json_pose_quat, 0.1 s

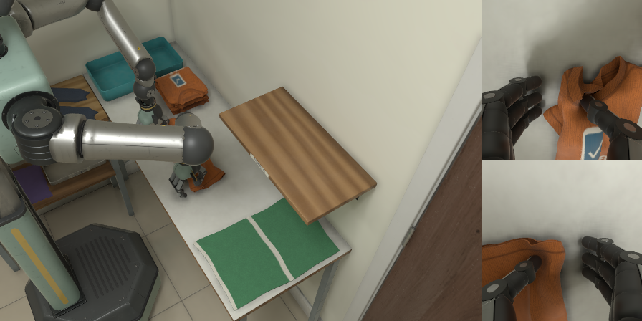R 443 -178 778, 1 -1 -100, -100 0 -1, 52, tips 0 -36 145, 23 34 147, 0 34 147, -23 34 147. L 441 109 779, 2 0 -100, 100 2 2, 50, tips 0 34 145, 23 -34 146, 0 -34 147, -23 -34 147. Base. Camera 80 -1090 2130, 33 53 -78, 85 -52 1
{"right": {"position": [0.443, -0.178, 0.778], "rotation": [0.003, -0.707, 0.707, -0.007], "gripper": 0.052, "thumb": [0.000, -0.036, 0.145], "index": [0.023, 0.034, 0.147], "middle": [0.000, 0.034, 0.147], "ring": [-0.023, 0.034, 0.147]}, "left": {"position": [0.441, 0.109, 0.779], "rotation": [0.006, 0.700, 0.714, 0.006], "gripper": 0.050, "thumb": [0.000, 0.034, 0.145], "index": [0.023, -0.034, 0.146], "middle": [0.000, -0.034, 0.147], "ring": [-0.023, -0.034, 0.147]}, "base": [0.000, 0.000, 0.000]}

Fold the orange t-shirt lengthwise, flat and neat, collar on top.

{"right": {"position": [0.442, -0.178, 0.777], "rotation": [0.002, -0.707, 0.707, -0.002], "gripper": 0.051, "thumb": [0.000, -0.035, 0.146], "middle": [0.000, 0.034, 0.146], "ring": [-0.023, 0.034, 0.146]}, "left": {"position": [0.440, 0.110, 0.778], "rotation": [0.004, 0.700, 0.714, 0.004], "thumb": [0.000, 0.033, 0.145], "index": [0.023, -0.034, 0.147], "middle": [0.000, -0.035, 0.146], "ring": [-0.023, -0.034, 0.146]}}
